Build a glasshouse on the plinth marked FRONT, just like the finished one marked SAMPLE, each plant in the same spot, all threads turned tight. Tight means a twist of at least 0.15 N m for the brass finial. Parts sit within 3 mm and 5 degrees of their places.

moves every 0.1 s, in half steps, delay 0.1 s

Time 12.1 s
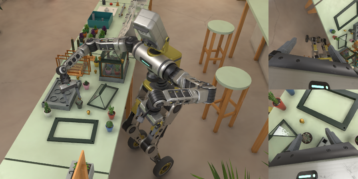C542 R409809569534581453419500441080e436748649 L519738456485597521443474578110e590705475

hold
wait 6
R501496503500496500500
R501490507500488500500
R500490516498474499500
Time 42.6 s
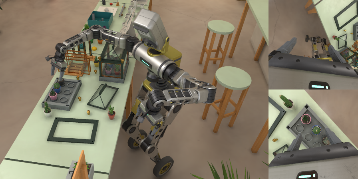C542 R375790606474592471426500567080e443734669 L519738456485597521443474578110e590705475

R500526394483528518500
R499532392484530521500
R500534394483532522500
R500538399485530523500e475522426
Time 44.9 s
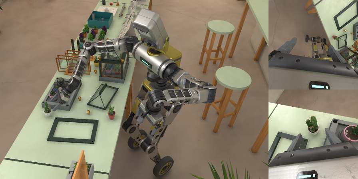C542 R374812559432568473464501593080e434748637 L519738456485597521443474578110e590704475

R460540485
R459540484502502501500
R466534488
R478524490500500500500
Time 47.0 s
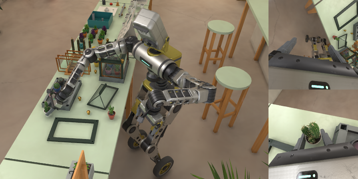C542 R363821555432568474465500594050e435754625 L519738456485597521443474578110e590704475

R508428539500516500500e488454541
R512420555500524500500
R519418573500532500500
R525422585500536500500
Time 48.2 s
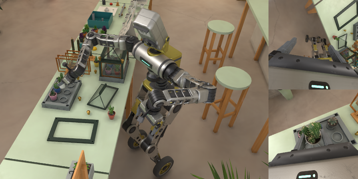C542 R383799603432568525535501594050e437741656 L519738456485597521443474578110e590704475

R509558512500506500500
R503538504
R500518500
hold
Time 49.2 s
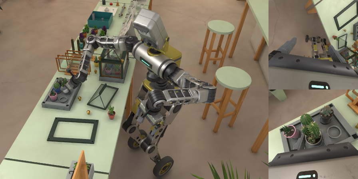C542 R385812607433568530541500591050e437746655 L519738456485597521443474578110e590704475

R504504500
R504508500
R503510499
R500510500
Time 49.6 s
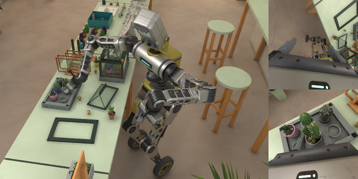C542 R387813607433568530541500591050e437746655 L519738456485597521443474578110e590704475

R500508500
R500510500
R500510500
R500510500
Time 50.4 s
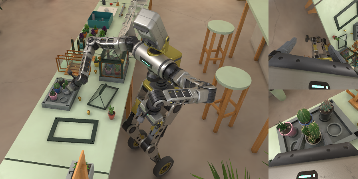C542 R387816607433568530541500591050e437748654 L519738456485597521443474578110e590704475

R500500500500500500500
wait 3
R500500500500500500514
hold
hold
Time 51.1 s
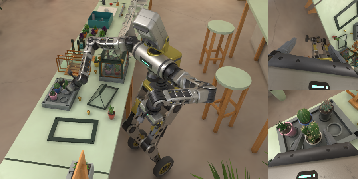C542 R387816607433568530541500591064e437748654 L519738456485597521443474578110e590704475

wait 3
R506496497
R517488494
R527472488
R536456486
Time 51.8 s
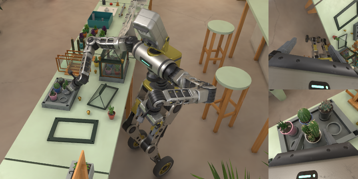C542 R388815606433568530541500591064e437748654 L519738456485597521443474578110e590704475

R538438482498500499500
R536424481499498497500
R538428473500494496500
R547442462497488494516
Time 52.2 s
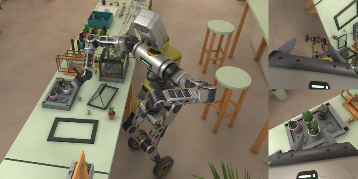C542 R396802603433569529540500592064e437744656 L519738456485597521443474578110e590704475

R563468446495480488500e493486484
R578490431496476486500e487494465
R588504421497472485500e485504453
R593508417496470482500e488510440
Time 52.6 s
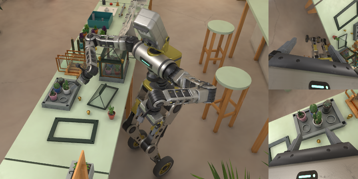C542 R410794591436574518527500596080e435741652 L519738456485597521443474578110e590704475

R593510417497472480500e488510436
R593510417498472483500e491514426
R595510421500472484500e495516424
R600508425501472482500e500512419
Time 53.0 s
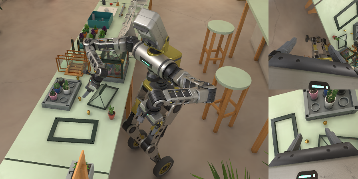C542 R430796573444583503505500600080e433744637 L519738456485597521443474578110e590704475

R604508434501472482500e505514422
R609508445501472482500e507496422
R613512458503472483500e511492424
R612514469503472483500e516506431
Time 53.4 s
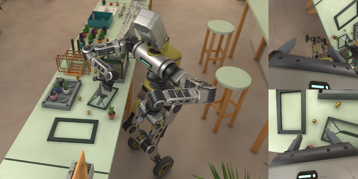C542 R453798558455589493484500599080e434746619 L519738456485597521443474578110e590704475

R599522480503476486500
R576528488501482489500
R547528494501490494500
R523524499502496497500
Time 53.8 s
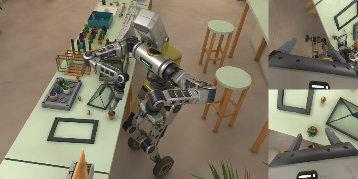C542 R474802553466593488467500594080e438749606 L519738456485597521443474578110e590704475

R509514500501498498500
hold
hold
hold
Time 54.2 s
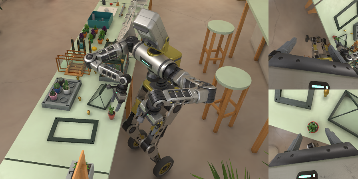C542 R478806553468594488464500593080e439751604 L519738456485597521443474578110e590704475

hold
hold
hold
R497500498
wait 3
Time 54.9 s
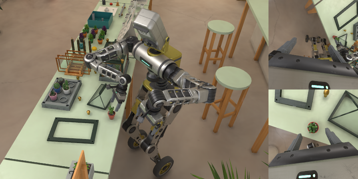C542 R477806553468594488465500594080e439751605 L519738456485597521443474578110e590704475

R498508499
R495522497
R489542496
R483558493
R482558492
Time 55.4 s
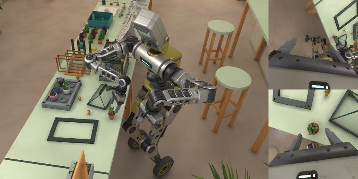C542 R476810552468594488465500593080e439753606 L519738456485597521443474578110e590704475

R483550493
R489534496
R495518497
R498506499
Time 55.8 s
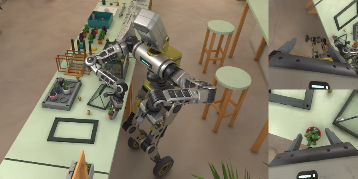C542 R472821551468594488465500594080e440758608 L519738456485597521443474578110e590704475

hold
hold
R500500500500500500460
R500500500500500500460
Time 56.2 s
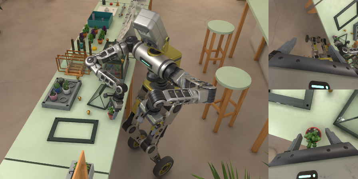C542 R472822551468594488465500593080e440758608 L519738456485597521443474578110e590704475

R500500500500500500460
R500500500500500500460
R500500500500500500490
R500500500500500500490
R500500500500500500490
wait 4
R500492500
R497482501
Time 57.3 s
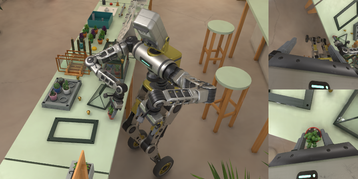C542 R472822551468594488464500593050e440758608 L519738456485597521443474578110e590704475

R488468505500504500500
R474460509500510500500
R448460519500520500500e480468535
R422466529500530500500e477464553
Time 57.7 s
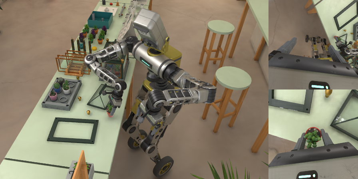C542 R469816552467594489468500595050e438755610 L519738456485597521443474578110e590704475

R403474537500538500500
R390480544500542500500
R385482545500544500500
R385480545500546500500
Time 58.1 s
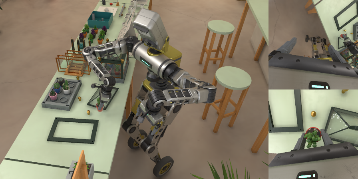C542 R449810560466594498494500600050e434749624 L519738456485597521443474578110e590704475

R387480546502548501500
R387482549502548501500
R387480549499548502500
R388480547499550502500e499480522
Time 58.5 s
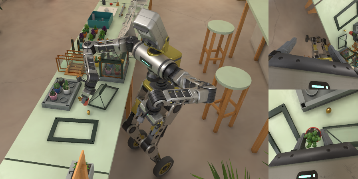C542 R424806570468594511530499595050e433745635 L519738456485597521443474578110e590704475

R388478547502550501500
R391480547502550501500
R400492542499548502500
R414508534499542502500
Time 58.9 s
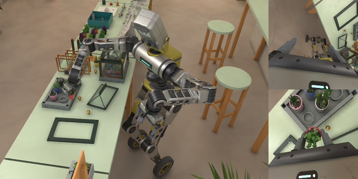C542 R400802581474594522564499577050e433742638 L519738456485597521443474578110e590704475

R439528523502530501500
R462542515502518501500
R481544505501508503500
R496534500
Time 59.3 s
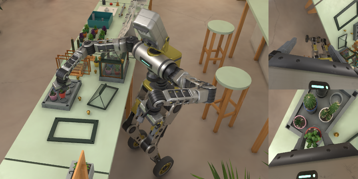C542 R385807587480594528580499559050e433744633 L519738456485597521443474578110e590704475

R501518498
hold
hold
hold
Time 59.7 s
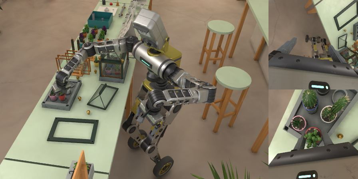C542 R385811587480594528581500559050e433746632 L519738456485597521443474578110e590704475

hold
R503500499
R506500501
R508500502
R506502501
R504506500
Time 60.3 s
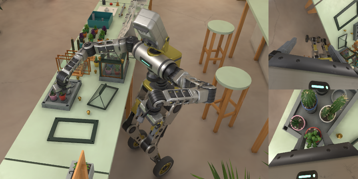C542 R386811587480594528581500559050e433746633 L519738456485597521443474578110e590704475

R502510501
R500510500
R500508500
R500508500
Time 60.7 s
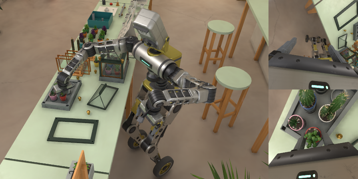C542 R386813587480594528581500559050e433747633 L519738456485597521443474578110e590704475

R500510500
R501510498
R501508498
R500506500
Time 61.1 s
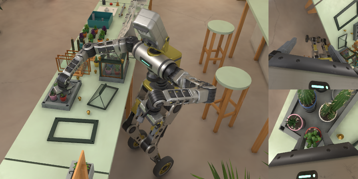C542 R386815587480594528581500559050e433748632 L519738456485597521443474578110e590704475

hold
hold
R500500500
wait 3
R500500500500500500514
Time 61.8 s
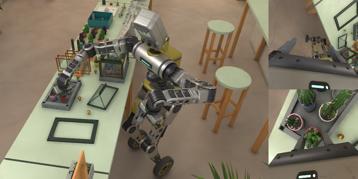C542 R386816587480594528581500559050e433748632 L519738456485597521443474578110e590704475

hold
hold
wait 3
R500494500
R500484500
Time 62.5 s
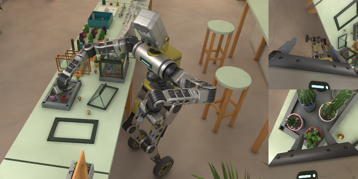C542 R386816587480594528581500559064e433748632 L519738456485597521443474578110e590704475

R500466500
R500448500
R499430502
R501418503
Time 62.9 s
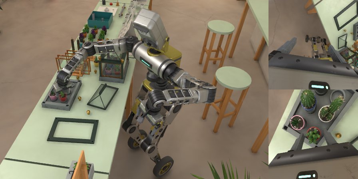C542 R386809587480594528581500559064e433745633 L519738456485597521443474578110e590704475

R502412508
R505416519498496499516
R515436543497490496500
R525458569494486494500
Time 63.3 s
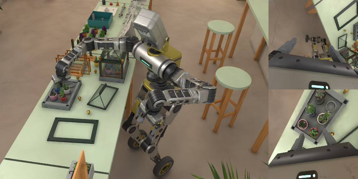C542 R387790589479594527580500560069e432738638 L519738456485597521443474578110e590704475

R533482592492482493500
R540500605493478492500
R543508611493476492500
R545506612493476492500
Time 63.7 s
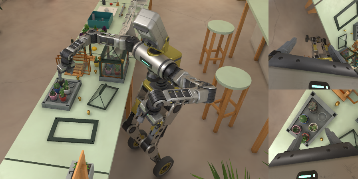C542 R394785608480596520571500570080e438736661 L519738456485597521443474578110e590704475

R546506613493478492500
R546506611494478490500
R547506612494478490500
R547506612496478491500
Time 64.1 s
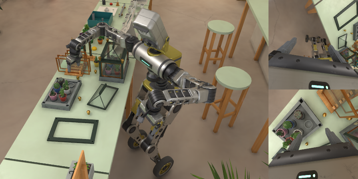C542 R404786633483598511558500582080e455734685 L519738456485597521443474578110e590704475

R550506611496478491500e599490565
R548506610496478491500
R548506610496478491500
R552506612497478489500
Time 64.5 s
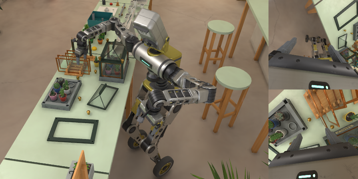C542 R414787657488599505543500590080e477731699 L519738456485597521443474578110e590704475

R550508611497478489500e584498522
R548512610498480492500
R545526603498480492500
R543542595498482492500
